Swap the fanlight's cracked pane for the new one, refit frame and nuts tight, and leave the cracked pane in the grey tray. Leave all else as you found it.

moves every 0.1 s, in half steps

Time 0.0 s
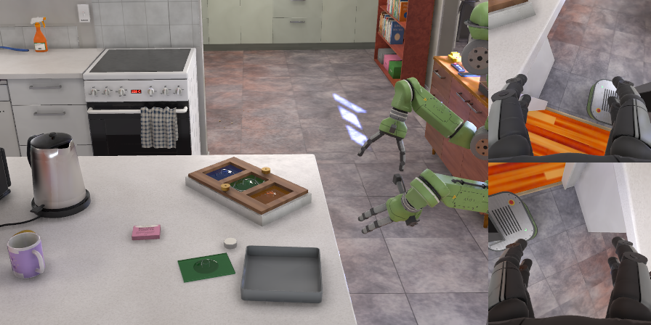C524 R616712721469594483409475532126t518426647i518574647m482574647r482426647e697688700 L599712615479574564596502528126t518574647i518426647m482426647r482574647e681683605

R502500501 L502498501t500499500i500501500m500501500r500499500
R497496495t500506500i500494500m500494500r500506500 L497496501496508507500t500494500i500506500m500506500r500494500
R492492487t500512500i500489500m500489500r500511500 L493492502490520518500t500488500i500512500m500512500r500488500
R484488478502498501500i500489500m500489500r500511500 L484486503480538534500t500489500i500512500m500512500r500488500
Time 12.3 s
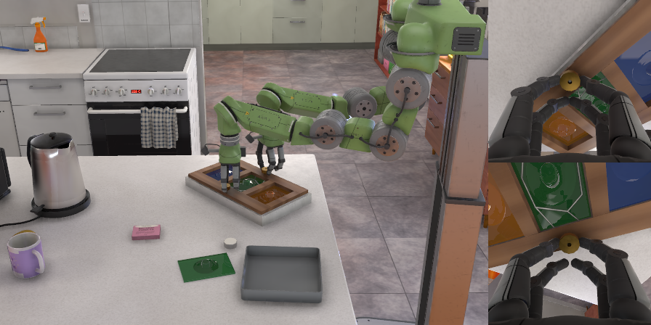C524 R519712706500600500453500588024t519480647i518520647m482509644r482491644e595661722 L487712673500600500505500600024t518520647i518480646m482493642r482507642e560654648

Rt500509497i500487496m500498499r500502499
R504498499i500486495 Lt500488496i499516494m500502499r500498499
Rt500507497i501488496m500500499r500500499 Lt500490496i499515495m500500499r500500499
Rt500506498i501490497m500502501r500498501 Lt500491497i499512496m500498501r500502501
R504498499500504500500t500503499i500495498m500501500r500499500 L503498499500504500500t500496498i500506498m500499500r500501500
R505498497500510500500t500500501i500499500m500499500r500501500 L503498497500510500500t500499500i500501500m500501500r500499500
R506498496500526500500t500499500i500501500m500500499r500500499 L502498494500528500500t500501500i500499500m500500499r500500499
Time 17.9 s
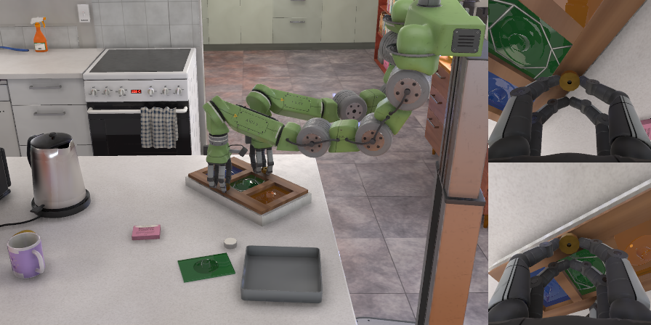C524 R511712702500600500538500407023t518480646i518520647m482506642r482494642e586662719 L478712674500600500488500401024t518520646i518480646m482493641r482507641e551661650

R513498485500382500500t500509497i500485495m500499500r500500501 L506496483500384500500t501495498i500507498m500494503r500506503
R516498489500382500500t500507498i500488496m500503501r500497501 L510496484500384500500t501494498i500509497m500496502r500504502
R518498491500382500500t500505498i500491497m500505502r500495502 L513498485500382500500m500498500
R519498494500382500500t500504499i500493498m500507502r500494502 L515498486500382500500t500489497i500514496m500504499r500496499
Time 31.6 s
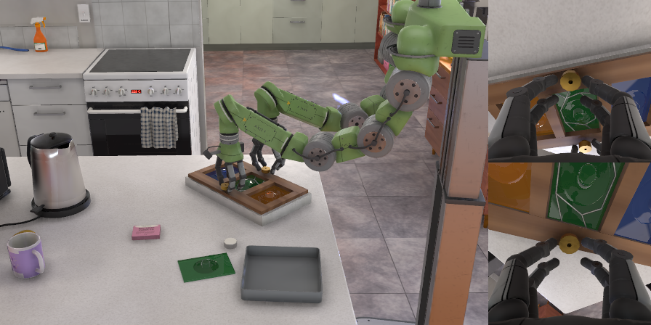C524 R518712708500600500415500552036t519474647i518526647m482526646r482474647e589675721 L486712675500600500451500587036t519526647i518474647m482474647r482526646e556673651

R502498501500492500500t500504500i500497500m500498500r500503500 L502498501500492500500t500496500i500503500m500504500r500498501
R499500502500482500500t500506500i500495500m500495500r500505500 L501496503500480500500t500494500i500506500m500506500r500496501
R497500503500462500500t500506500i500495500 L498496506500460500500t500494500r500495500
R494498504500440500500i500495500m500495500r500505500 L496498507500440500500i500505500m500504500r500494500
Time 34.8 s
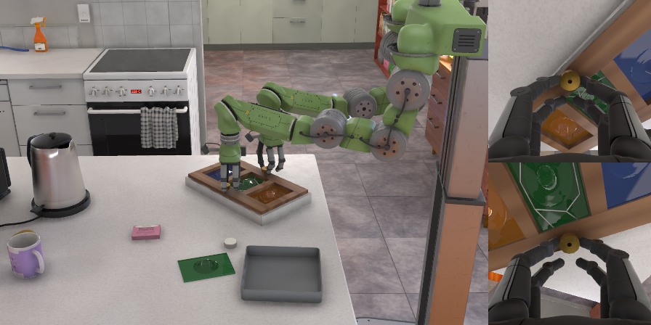C524 R519711706500600500458500591026t519480647i518521647m482518645r482483645e594662722 L487711673500600500506500600025t518521647i518479646m482488644r482513644e560654648

Rt500509497i500488496m500493498r500507498 Lt500497499i499503499m500496501r500504501
Rm500493497 Li499503499
R502498501500502500500t500506498i500492498m500498499r500502499 Lt500498499i499502499
R503498499500508500500t500502500i500497500m500502501r500498501 L503500497500508500500t500499500i500501500m500501500r500499500
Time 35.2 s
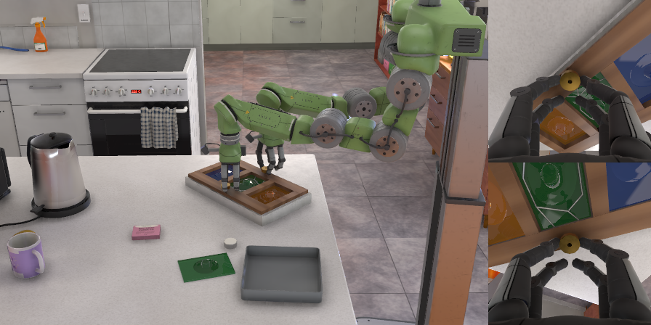C524 R519712706500600500452500588024t519480647i518521647m482511643r482489644e594662722 L487711673500600500501500600026t518521647i518479647m482483646r482518646e560654648

R503498497500518500500t500499500i500501500m500505502r500496501 L504500495500518500500t500501500i500499500m500501500r500499500
R504498493500538500500t500499500i500501500m500505502r500495501 L503500492500538500500m500499500r500501500
R505500491500560500500t500498500i500502500m500505501r500495501 L501498490500560500500t500502500i500498500m500498500r500502500
R504500487500586500500t500497500i500503500m500504501 L497498489500586500500t500502500i500497500m500497500r500503500
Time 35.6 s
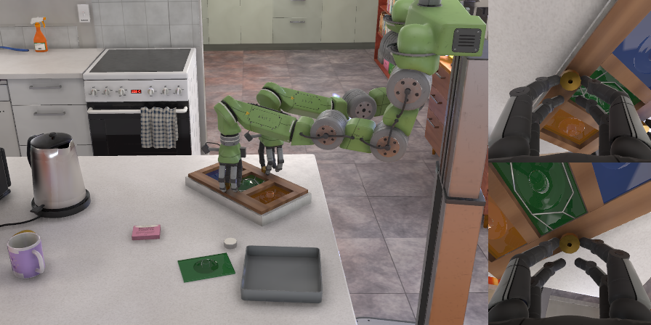C524 R520712705500600500476500597028t519478647i518522647m482516645r482485645e594663721 L487711672500600500526500596028t518523647i518478647m482483646r482518646e560655648

R501498484502606501500t500494500i500506500m500507501r500492501 L494498485500604500500t500505500i500494500m500493500r500506500
R497498482502616501500i500503500m500507501r500492501 L490498486502614501500t500503499i500497500m500493500r500506500
R496500482499618502500t500498500m500507501r500492501 L487498487502618501500m500494501r500505501
R492500485499618502500t500500499 L485498493500618500500m500496501r500503501
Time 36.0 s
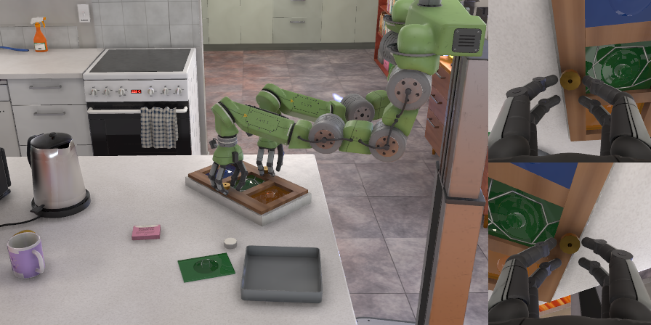C524 R519712701500600501552499585037t519473647i518527647m482523647r482477646e592667720 L485711669500600501587499550036t518527647i518474647m482477646r482524646e558658647

R491498489500618500500 L486498497499618502500
R488498492500618500500 L485498499499618502500r500501500
R487498494499618502500e485508495 L487500502500618500500r500501500e479516506
R484498497499616502500 L485498506500618500500
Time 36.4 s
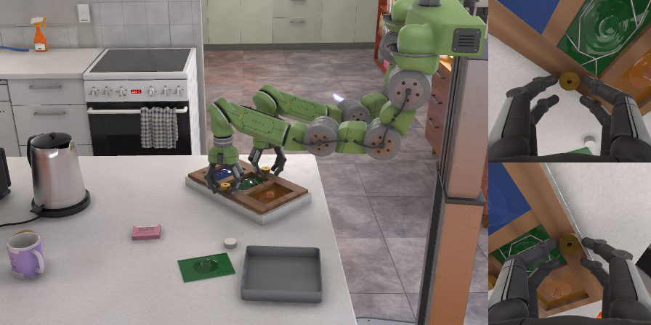C524 R516711699500600500598500518037t519474646i518526647m482525647r482475646e588670718 L481712669500600500595500469036t518527646i518474647m482475647r482525647e555660648

R485500501500616500500 L486498510500618500500
R483496507500618500500 L489496513499618502500t500499500
R488500511500618500500e485502501 L494498517500618500500
R489498513499618502500e488498504 L498498518500616500500e489500507
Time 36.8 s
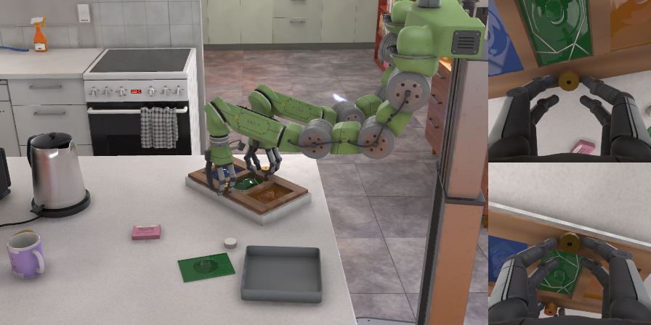C524 R512712700500600500579500439037t519474646i518526647m482525647r482475646e584672718 L478712671500600500540500408036t518526646i518474647m482475647r482526647e551662649

R493498515500618500500 L501496517500616500500
R497498516500618500500e490502505 L505498516500618500500
R498498518502616501500 L507498517500618500500
R503500518500618500500e500498506 L511500516502618501500
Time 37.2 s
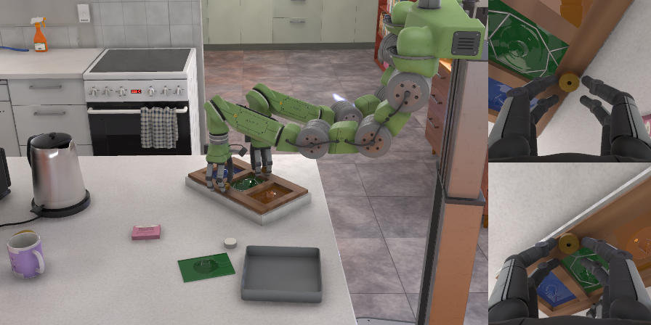C524 R511712703500600500519500402037t519474646i518526647m482525647r482475646e583672719 L478712675500600500469500405035t518526646i518474647m482475647r482526647e551663651

R505498516499618502500e504494508 L514498515501618503500
R509498516499618502500 L517498512499618502500
R514498515500618500500e508498507 L520498509500618500500
R515498513500618500500e511496506 L520496503500616500500
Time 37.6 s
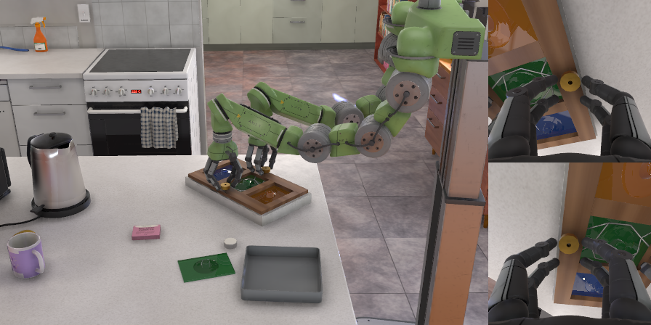C524 R512712707500600500431500427037t519474646i518526647m482525647r482475646e585672721 L481711678500600500405500469035t518526646i518474647m482475647r482526647e552667652

R516498510500616500500 L519498500500616500500
R519500506500616500500e513502504 L520502496500618500500
R520498503500618500500e516494503 L519498494500618500500
R522500499500618500500 L518500489500618500500
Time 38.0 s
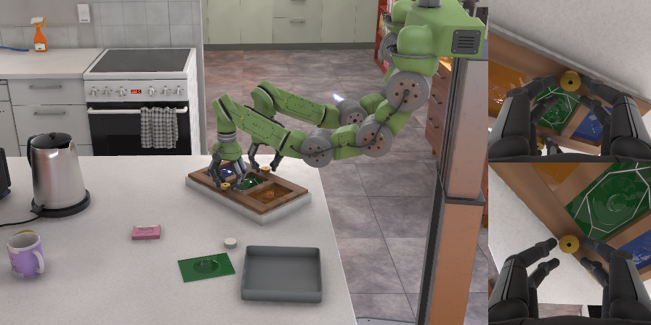C524 R515711708500600500400500502037t519474646i518526647m482525647r482475646e588672721 L485711677500600501413500550035t518526646i518474647m482475647r482526647e554671652

R518500496500612500500 L515498488500610500500
R512498496500572500500 L509496491499570502500
R505498497500528500500 L504498495500528500500
L503500499
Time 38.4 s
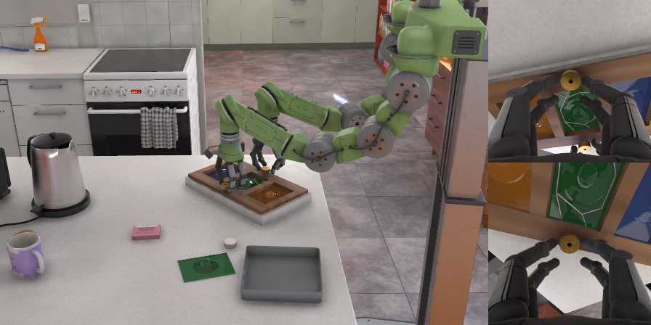C524 R518712708500600500415500552037t519474646i518526647m482525647r482475646e589674721 L486711675500600500450499586035t518526646i518474647m482475647r482526647e556674651

hold
hold
hold
L504496501
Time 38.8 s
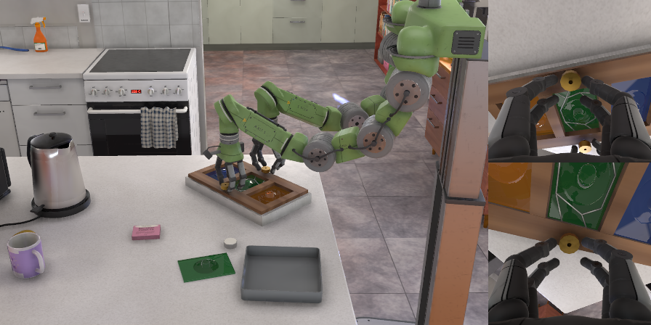C524 R518711708500600500415500552037t519474646i518526647m482525647r482475646e589674721 L486712675500600501450500587035t518526646i518474647m482475647r482526647e555673651

hold
hold
L503498499
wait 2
R502500501500492500500t500504500i500494499m500494499r500504500 L502498501499492502500t500495500i500505500m500505500r500495500
R499500502500482500500 L501498503499482502500
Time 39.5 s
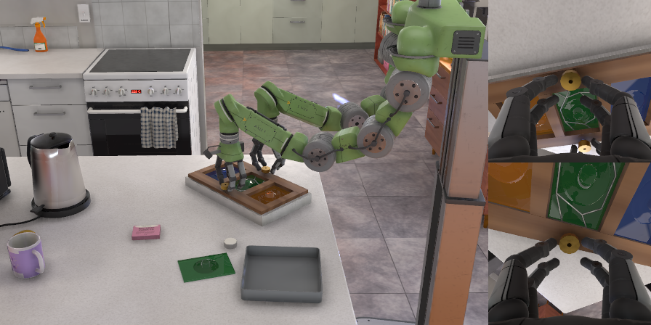C524 R518712708500600500414500550035t519474646i518526647m482525647r482475646e589674721 L486711676500600500449500586034t518525646i518475647m482475647r482525647e556673651

R497498503500462500500t500504500i500494500m500495500r500504500 L498496506500462500500i500505500m500505500r500495500
R492498504500440500500t500504500i500496500m500497500r500504500 L496498507500440500500i500503499m500503499r500497499
R491498503500416500500t500503499i500496499m500496499r500504499 L493498508500416500500t500492497i500512496m500512496r500488496
R487498500500400500500t500509497i500485494m500486495r500514495e492472499 L491498508500400500500t500483493i500523490m500523490r500477490e487492506
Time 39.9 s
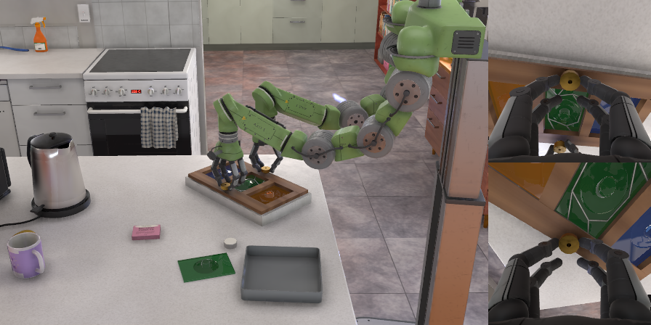C524 R516712708500600500401500512027t519478647i518521647m482519646r482480646e588672721 L485711677500600500419500559026t518522647i518479646m482482646r482519646e555671652

R486498497500392500500t500518493i500474488m500475489r500524489 L488496504500390500500t500478490i500530485m500528486r500472486e484492505
R487498494500388500500t499521490i500469484m500473486r500527486 L487496502500388500500m500520490r500480490
R488496492499388502500t499521491i500470486m500482491r500518491 L485496499500388500500t500477491i500530486m500515493r500485493
R491496489499388502500t500522491r500515493 L487496496500388500500
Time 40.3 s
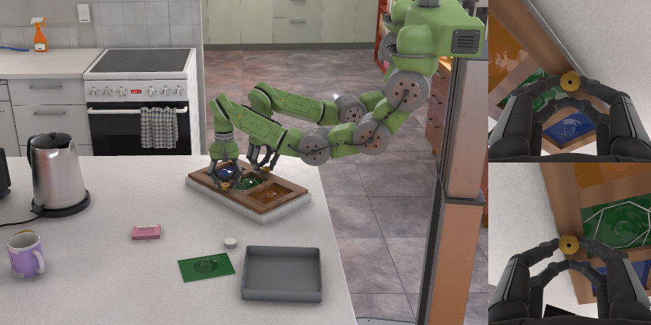C524 R513712707501600500421501439023t518480645i518519646m482505641r482494640e587667721 L482711678500600500401500485023t518520646i518481645m482495641r482506641e552669652

R492496487500388500500t500521492i500471487m500486494r500514494 L488496492500388500500t500478491i500529487
R494496485500388500500t500520493i500471488m500487494r500513495 L489496488500388500500t500480492i500527488m500512494r500488494
R497496482500388500500t500518493i500474489m500489495r500511495 L492496487499388502500t500484494i500523491m500508497r500492497
R501496484500388500500t500515495i500478492m500493497r500507497 L494496485499388502500t500487495i500519493m500504498r500496498
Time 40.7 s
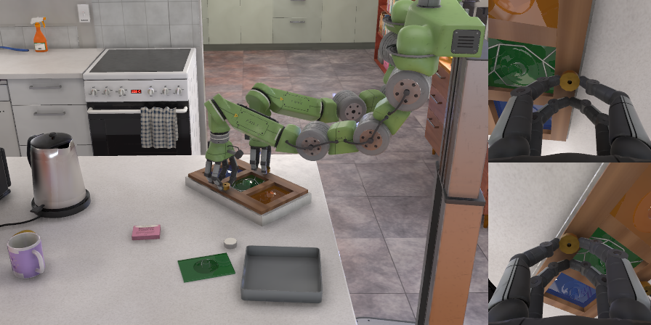C524 R511712704500600501489501401023t519480646i518519646m482505642r482494642e586663720 L479711676500600500442500419023t518519646i518480646m482495641r482506641e551664651

R504498482500388500500t500511496i500483494m500498499r500502499 L497496482500388500500t500489497i500516495m500501500r500499500e494492494
R508498484500390500500t500508498i500487496m500502501r500498501e499492497 L502496482500388500500t501491497i500513496m500499501r500502501e496492492
R511498485500390500500t500506498i500490497m500504502r500496502 L504498482500388500500t501493498i500511497m500497502r500503502
R513498487498388499500t500505498i500492498m500506502r500494502 L508498484500388500500t501495498i500509498m500495502r500505502
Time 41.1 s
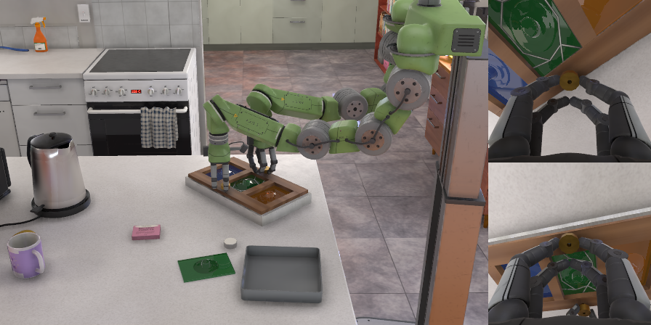C524 R512712701500600501562501422024t519480647i518520647m482507643r482492643e587660719 L478711673500600500518500402024t518520646i518479646m482493643r482508643e551663650

R516498491498388499500t500504499i500494498m500506502r500494502 L511498485500388500500t500496499i500507498m500494502r500506502
R517498493500388500500t500503499i500495499m500506502r500494502 L513498485500388500500t500497499i500506499m500494502r500506502
R518498496500388500500 L516498489500388500500t500497499i500505498m500494501r500505501
R520498498500388500500t499505498i500491497m500499500r500501500e512506502 L518498491500388500500t500497499i500504499m500496501r500504501
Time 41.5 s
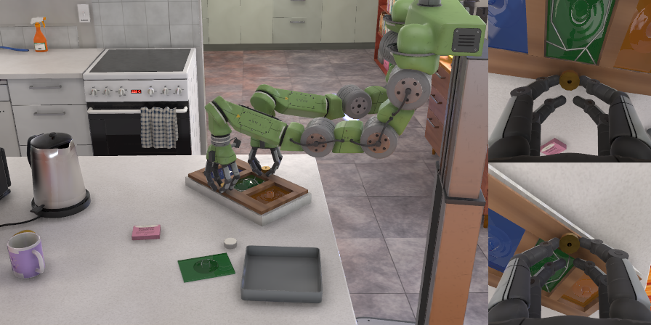C524 R515711699500600500600500490026t519479647i518521647m482514645r482485645e589658719 L480711670500600500583500444025t519520647i518479647m482486645r482514645e554660648

R520500503500388500500t499506498i500489497m500496499r500504499e511514504 L519498494500388500500t500496499i500507498m500499500r500501500e505496497
R519500506500388500500t500507498i500487496m500495498r500505498 L518498496500388500500t500493498i500512496m500505498r500495498
R516498508500388500500t500507498m500496498e509512505 L519498500500388500500t500489496i500518494m500512496r500488496
R515498511500386500500t500506498i500489496m500499499r500501499e507516504 L520498504500388500500t500487495i500520493m500513495r500487495e506496500
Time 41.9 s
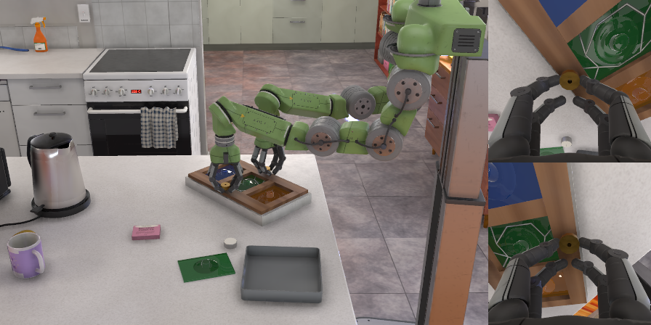C524 R518711700500600500577500564024t519480646i518520647m482510644r482489644e593660720 L483711669500600500598500520024t519520647i518480646m482489644r482511644e557659647

R513500513501386498500t500505499i500492498m500502501r500498501e504514506 L518498508502388501500r500491497
R509498516501388498500t500504499i500493498m500504502r500496502 L516498510502390501500t500490497i500514495m500501500r500499500
R505498516500388500500e503502505 L515498513500388500500t500492498i500511497m500497502r500503502
R503498516500394500500t500503499i499494498m500503501r500497501 L512498515500394500500t500494499i500508498m500495502r500505502
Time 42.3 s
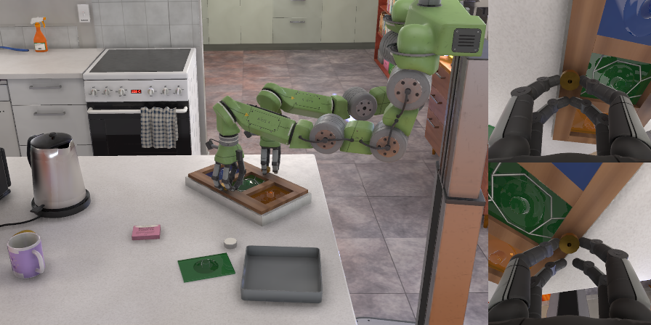C524 R520711704500600500507500600025t518479647i518521647m482512645r482487645e594661721 L486711671500600500554500584024t519520647i518480646m482493643r482507643e560657647

R503496509500432500500i499495499m500503501r500497501e497510503 L508494509500432500500t500495498i500507498m500494502r500506502e501476503
R503494503t500502500e496506501 L504492501t500496499i500506499m500494502r500506502e497480501
R502492501500496500500t500503499 L503490499500496500500i500505499m500495502r500505502
R503488499i499494498 L503490499t500496499i500504499m500496501r500504501
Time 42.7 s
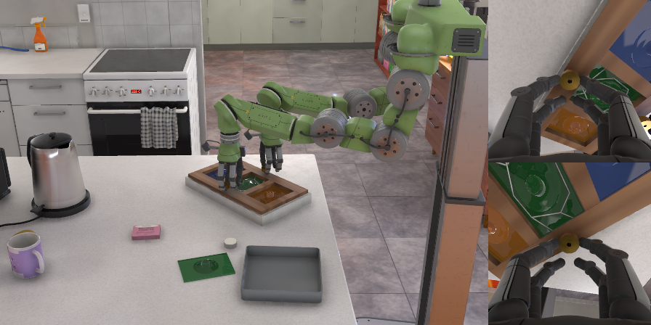C524 R520710705500600500477500597026t518479647i518521647m482515646r482484646e594662721 L487710672500600500527500596025t519521647i518479647m482487645r482514645e560653648

L504492499t500497499
Rt500503499i499496499m500501500r500499500 Li500504499m500498500r500502500
R502498501t500504499i499494499m500500499r500500499 L502498501
Rt500505499i499492498m500498499r500502499
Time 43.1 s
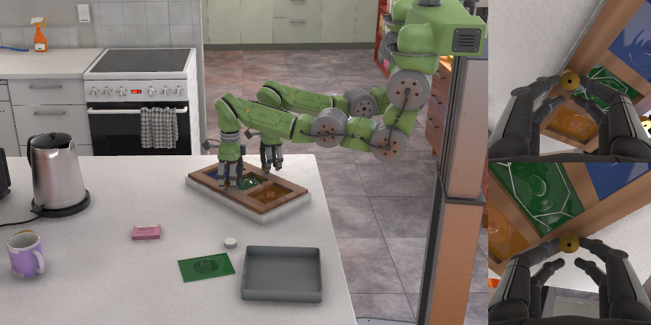C524 R520710705500600500477500597026t518479647i518521647m482515646r482484646e594661721 L487709672500600500527500596026t519521647i518479647m482484646r482516646e560653648

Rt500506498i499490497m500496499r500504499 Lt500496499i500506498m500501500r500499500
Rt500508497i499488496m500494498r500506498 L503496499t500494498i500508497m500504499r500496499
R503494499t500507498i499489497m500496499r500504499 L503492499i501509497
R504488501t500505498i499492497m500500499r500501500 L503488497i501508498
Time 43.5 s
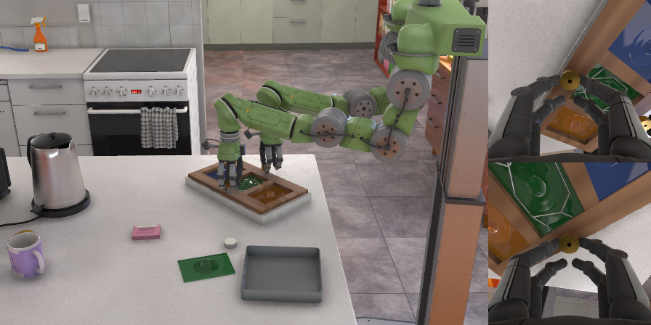C524 R520710705500600500478500597024t518480647i518520647m482510644r482489644e594661721 L487709672500600500527500596025t519521647i518480647m482486645r482514645e560653648

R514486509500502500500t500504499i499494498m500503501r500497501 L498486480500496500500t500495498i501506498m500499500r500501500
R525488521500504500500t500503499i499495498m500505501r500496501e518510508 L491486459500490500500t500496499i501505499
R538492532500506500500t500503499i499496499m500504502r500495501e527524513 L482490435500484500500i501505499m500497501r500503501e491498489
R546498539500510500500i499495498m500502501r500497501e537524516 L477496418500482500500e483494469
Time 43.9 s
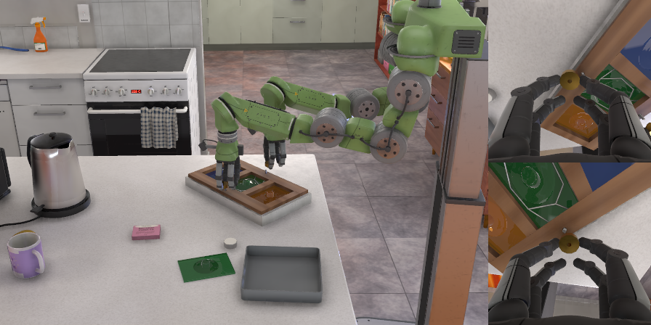C524 R524707709500600500480500598025t518479647i518521647m482514645r482486645e598663723 L485707664500600500521500598025t519520647i518479647m482486645r482515645e559652645

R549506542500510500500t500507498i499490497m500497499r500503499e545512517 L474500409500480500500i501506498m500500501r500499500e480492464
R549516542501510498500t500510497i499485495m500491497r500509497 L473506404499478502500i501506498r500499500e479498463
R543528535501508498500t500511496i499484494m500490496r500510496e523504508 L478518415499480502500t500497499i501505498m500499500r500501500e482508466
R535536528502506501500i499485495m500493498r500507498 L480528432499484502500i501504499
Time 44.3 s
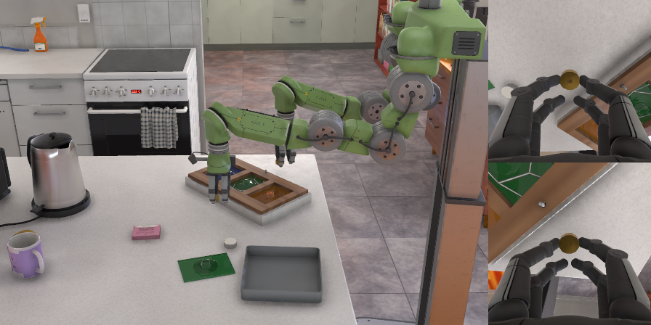C524 R533710717500600500487500599024t518480647i518520647m482508643r482491643e607666726 L479709646500600500506500600025t519520647i518479647m482485646r482515645e556652637

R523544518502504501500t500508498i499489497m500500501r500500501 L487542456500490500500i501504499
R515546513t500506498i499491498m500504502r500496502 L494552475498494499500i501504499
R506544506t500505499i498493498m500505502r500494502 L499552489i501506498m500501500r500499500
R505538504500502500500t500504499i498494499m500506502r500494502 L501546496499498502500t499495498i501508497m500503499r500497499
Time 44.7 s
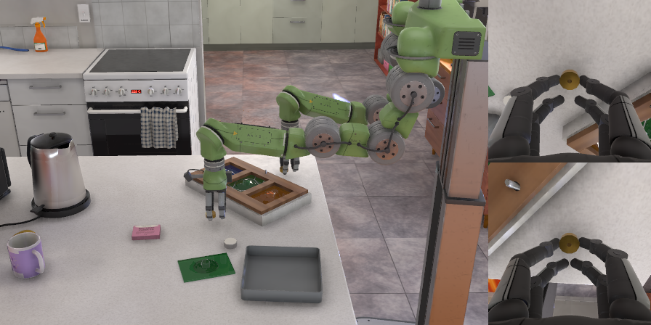C524 R536720720500600501488499599025t518480647i518521647m482509644r482490644e612670727 L477719639501600500501500600025t519520647i518479647m482484646r482516646e553655635

R504524501t500503499i498494498 L502530501i501509497m500504499
R504512501i499495499m500504501r500496501 L504516501i501508498m500503499
Rt500503499i499495499 L504504501t500493498i501509498m500503499r500497499
R503500499i499496498m500502500 Li501510497m500503499r500496499
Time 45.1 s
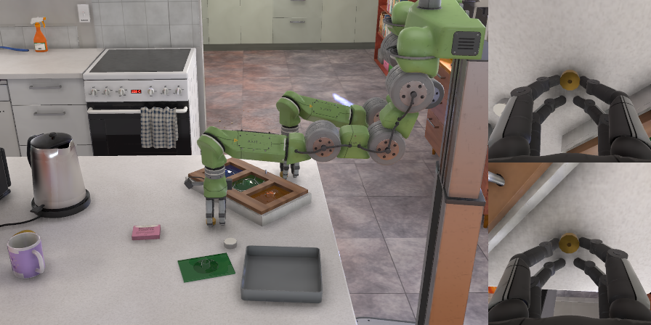C524 R536723720500600501489499599026t518479647i518521647m482514646r482485646e612672727 L477723639500600500501500600024t518520647i518480647m482487645r482514645e554658635

Rt500503499i499496498m500502500 Li501510497
Ri499496498r500499500 Lt500494498i501509497m500501500r500499500
Rt500504499i499493499m500499500r500501500 Lt500495499i501507498m500498501r500503501
Rt500507498i499489497m500494498r500506498 Lt500496499i501506498m500496501r500504501
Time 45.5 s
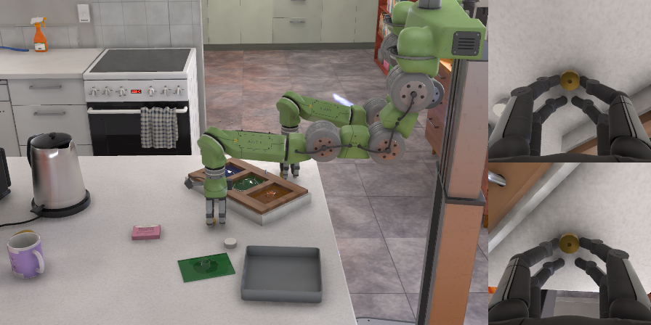C524 R536723720500600501489499599026t518479647i518521647m482516646r482484646e612672727 L477723639500600500501500600024t518520647i518480647m482489644r482511644e554658635

Rt500504499i500494499m500497499r500503499 Lt500498499i501503499m500498500r500502500
R502500501t500499500i500501500m500501500r500499500 L502500501t500499500i500501500m500501499r500498499
Ri500502500m500505501r500495501 Lt500501500i500499500r500498499
Rt500498500i500502500m500505501r500495501 Lt500501500i500498500m500500499r500500499
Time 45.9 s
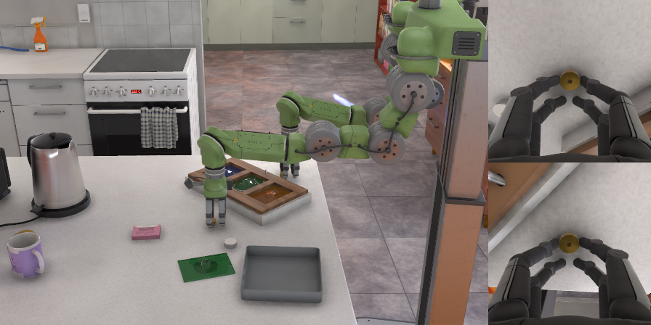C524 R536724720500600501489499599027t518478647i518522647m482514645r482485645e612672727 L477723639500600500501500600026t518521647i518479647m482488644r482512644e554658635

R502490501t500498500i500503500m500505501r500495501 L504492499t500502500i500498500m500498500r500502500
R502476501t500497500m500504501r500496501 L504478499t500503500i500497500m500497501r500503501
R503458499500502500500t500492500i500508500m500511501r500489501 L502460501t500508500i500492500m500487502r500513502
R501442496500506500500i500507499m500512500r500489500e490484499 L502442501499500502500t500508500m500485502r500515502
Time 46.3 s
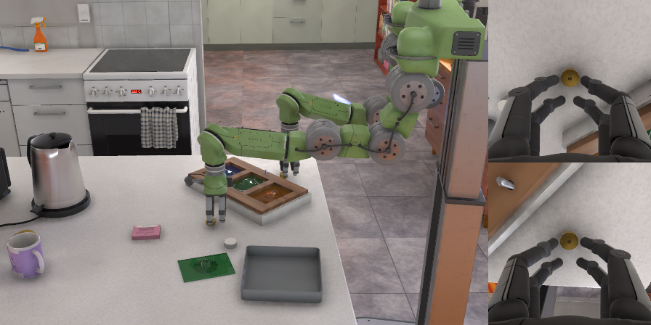C524 R536719720500600501490499599035t518474647i518525647m482520646r482479646e612670727 L477720639500600500501500600034t518525647i518475647m482484645r482516645e554656635

R494436492499518502500m500510500r500491500e482488498 L504436501500500506500m500486502r500514502
R484444486496534505500r500495500e474494496 L504444499501500511500
R472458476496556507500 L504460499503500518500m500496501
R463474466493578508500 L504476499503500524500m500498500r500502500
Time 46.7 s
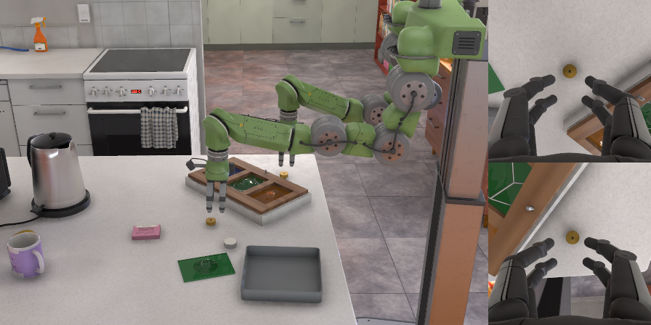C524 R533708717497600499513501599045t518469647i518531646m482530646r482470646e608669726 L477709639492600501501499600045t518531647i518470647m482471647r482529647e559654634

R456482462490592511500 L504486499501500530500
R453488459488596511500 L506494502502500532500m500499500
R453488459485598512500 L506496502503500528500
R451490456484600511500 L506496500501500522500
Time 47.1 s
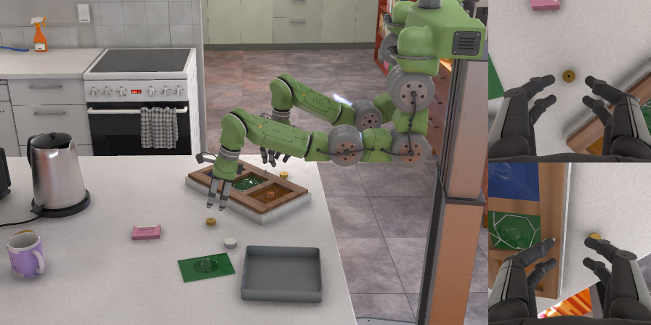C524 R522705708488599497571511569045t518469647i518531646m482530646r482470646e599674723 L477707639471596502501498600045t518531647i518470647m482470647r482530646e571662634

R451490458480602510500 L504496499499500515500
R451490458478600509500 L502498501
R451490458474600508500
R453490459472598508500e476510490 Le494508500
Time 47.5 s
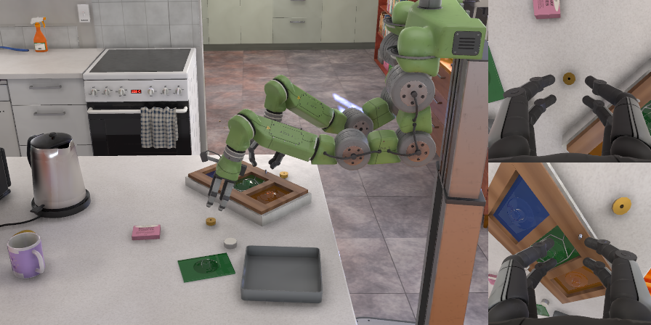C524 R511704699478597494598522503045t518469647i518531646m482530646r482470646e591679719 L477706639465594502501498600045t518531647i518470647m482470647r482530646e574664634

R453490459470598507500
R455490459468596506500
R460490463471584505500
R471492473475562504500
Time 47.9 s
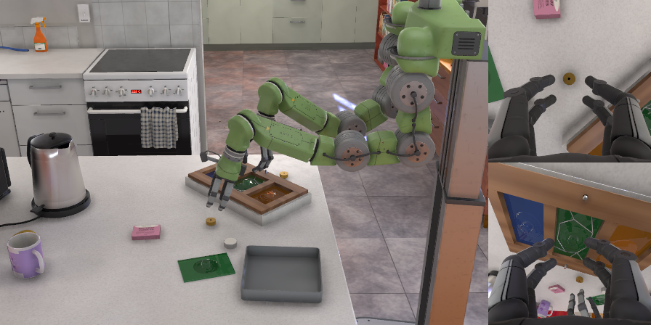C524 R501702691470595491577519439045t518469647i518531646m482530646r482470646e585680716 L477706639465594502501498600045t518531647i518470647m482470647r482530646e574665634

R484494484484538503500
R495496496493518502500
hold
hold
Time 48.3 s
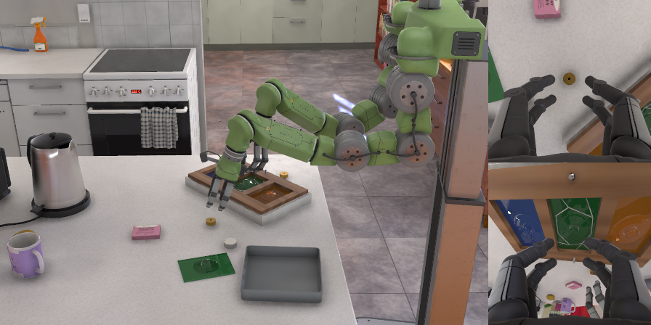C524 R499701688467594490565515425045t518469647i518531646m482530646r482470646e584680715 L477706639465594502501498600045t518531647i518470647m482470647r482530646e574665634

hold
hold
R502500501
R501500503 L501500503
hold
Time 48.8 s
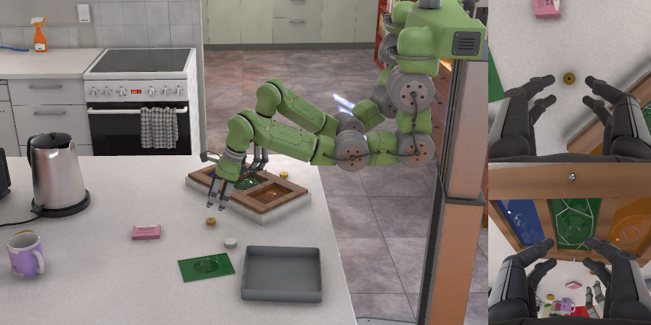C524 R499701689467594490565515425045t518469647i518531646m482530646r482470646e584680715 L477707639465594502501498600045t518531647i518470647m482470647r482530646e574665634

hold
hold
Rt500496500i500504501m500504501r500496501
Rt500478501i500522502m500523502r500478502
Rt500453495i500548496m500549496r500452496
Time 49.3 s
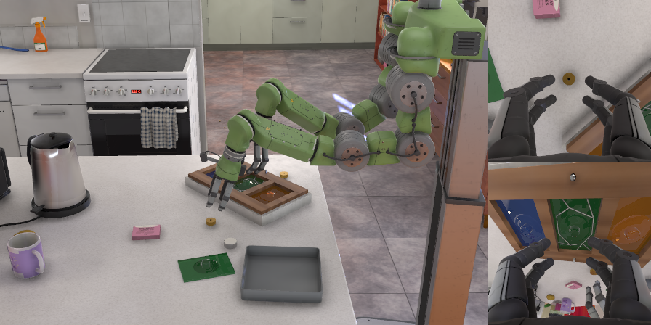C524 R499701689467594490565515426069t518457648i518542649m482541648r482459648e584680715 L477707639465594502501498600045t518531647i518470647m482470647r482530646e574665634

Rt500443486i500562485m500562485r500438485
Rt500453481i500552480m500552480r500447480
Rt500472484i500530483r500469483
Rt500490492
